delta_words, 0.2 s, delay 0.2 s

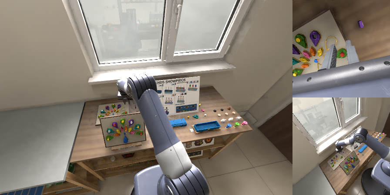R -154 686 623, -2 99 17, 100 2 0, 24. Base. Camera 785, 0 71 71, 100 0 0

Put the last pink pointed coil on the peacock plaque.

R right 101 up 45 near 34 tipnear 4 ccw 2 tipleft 2 B500500500
